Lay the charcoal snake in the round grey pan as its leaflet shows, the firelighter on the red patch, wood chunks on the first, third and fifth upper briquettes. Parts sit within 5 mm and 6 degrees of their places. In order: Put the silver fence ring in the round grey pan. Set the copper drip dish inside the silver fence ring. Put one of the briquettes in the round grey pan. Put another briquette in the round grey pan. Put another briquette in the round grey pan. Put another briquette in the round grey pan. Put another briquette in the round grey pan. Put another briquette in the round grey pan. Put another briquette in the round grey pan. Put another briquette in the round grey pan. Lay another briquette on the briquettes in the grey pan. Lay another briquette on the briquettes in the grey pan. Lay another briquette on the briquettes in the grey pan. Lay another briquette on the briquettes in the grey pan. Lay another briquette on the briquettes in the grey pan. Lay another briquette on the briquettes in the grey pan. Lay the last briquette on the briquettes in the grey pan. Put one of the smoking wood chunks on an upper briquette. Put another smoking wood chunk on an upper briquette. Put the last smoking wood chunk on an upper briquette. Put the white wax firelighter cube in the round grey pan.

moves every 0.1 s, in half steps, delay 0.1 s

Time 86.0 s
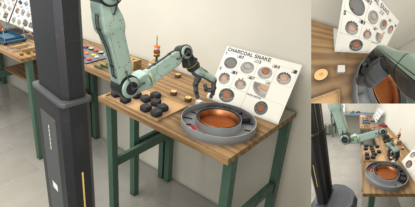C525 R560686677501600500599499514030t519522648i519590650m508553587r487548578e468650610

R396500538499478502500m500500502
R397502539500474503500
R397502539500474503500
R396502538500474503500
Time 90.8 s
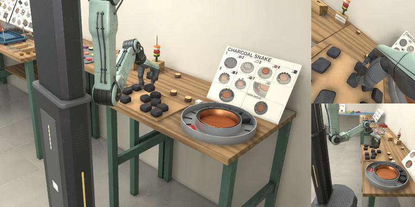C525 R497684698500600500574500567025t520525649i520586650m508553577r487550568e455652595

R594500455501510498500t501513498i502487498m500501499
R593500454500512497500t501512498i502488498
R594500452500512497500i502489498
R596500453498512499500t501511498
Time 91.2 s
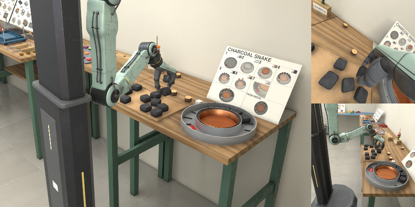C525 R518684688499600501580500561026t520525649i520586650m508554576r487551568e453652595

R596500453498510499500i501490498
R594500455500510497500
R594500455500510497500t501512498i501489498
R592504455498510499500t501513498i502488498
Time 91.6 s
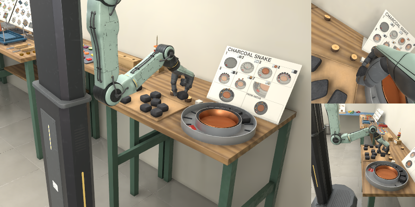C525 R539684677499600501584500554026t520525649i520587650m508554576r487551568e456652599

R587506459498508499500
R572514466500506497500
R554520473500504497500
R533522485
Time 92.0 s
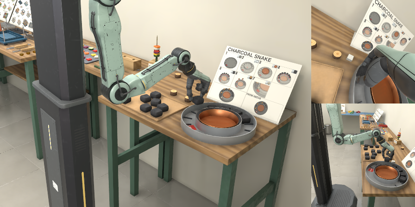C525 R558687668499600501587500550026t520525649i520587650m508554576r487551568e464651603

R515520493500502497500
R504512498
hold
R500500500498500499500
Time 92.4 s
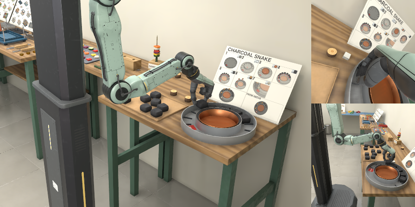C525 R560690667500600501587499549026t520525649i520587650m508554576r487551568e464651603

hold
R500502500
R498514499500502500500
R498528499499502502500
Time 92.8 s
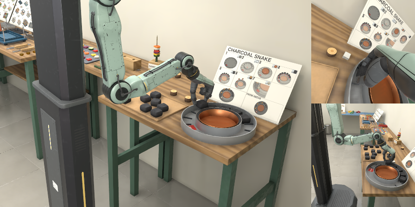C525 R560690667501600500587499549026t520525649i520587650m508554576r487551568e464651603

R498532499
R500530500
R500524500
R498516499
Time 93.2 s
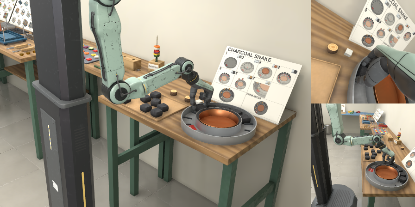C525 R560698666500600500587500549026t520525649i520587650m508554576r487551568e463651603

hold
hold
Rt501510498i501491498
Rt500503500i500497500
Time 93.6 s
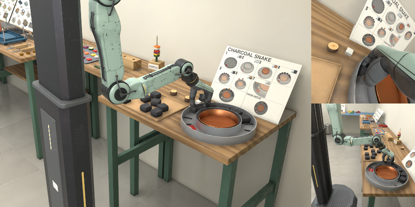C525 R560698666500600500587500548026t520525649i520587650m508554576r487551568e463651603

R500502500t500499500i500501500
hold
Rt500499500
Rt500499500i500501500
R500498500t500498500
R500484500i500501500
R497468500
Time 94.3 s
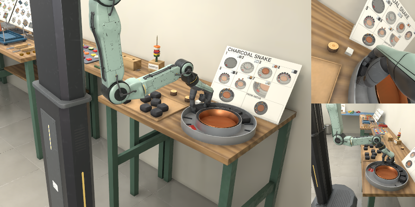C525 R560698666500600500587500548030t520523649i520590650m508554576r487551568e463651603

R491458506m500499503r500499502
R480458510498500499500m500499507r500499506
R459464522497496498500m500500507r500497508
R438472534494492498500m500500507r500498508
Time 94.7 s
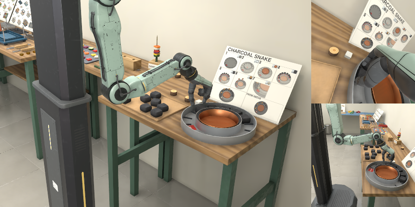C525 R557690667501600500587500548031t520522649i520590650m508553579r487550570e462651603

R421482541492490497500m499500507r500499506
R407490544492490497500
R402496543491488496500r500500502
R401500542492486494500
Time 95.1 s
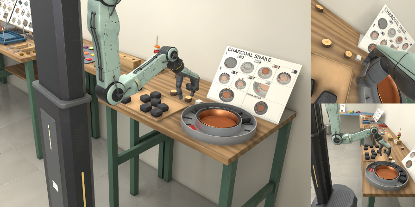C525 R541686676504600495584500554031t520522649i520590650m508553588r487548579e457652600

R400500539492484494500m500500501
R398502535491484496500
R399502533491484496500
R400502529492484494500
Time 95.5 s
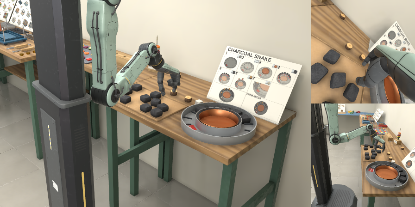C525 R518685684510599488577499563031t520522649i520590650m508553589r487548579e454652595

R400502526492486494500
R399502523492486494500
R399502521492486494500
R401502517491486496500
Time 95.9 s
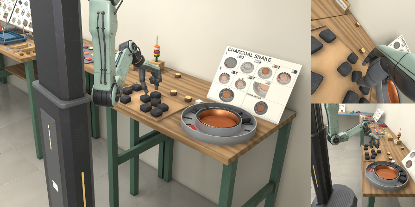C525 R496685690519597483570499571031t520522649i520590650m508553589r487548579e454651592

R401502515492488497500
R400504512494488495500
R411506510495490496500
R429512506496494499500
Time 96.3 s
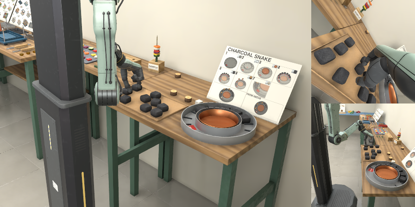C525 R475686693526595480563499578031t520522649i520590650m508553589r487548579e456652595

R450516504497496500500
R473516503
R489512502
hold
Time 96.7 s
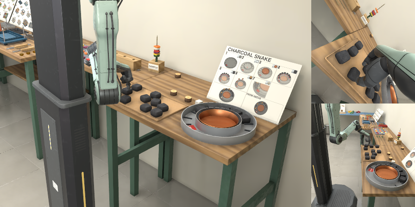C525 R463688694528594480560499580031t520522649i520590650m508553589r487548579e455652597

hold
R500500500
Ri499501500
R500512500t500498500i499502500
R500528497
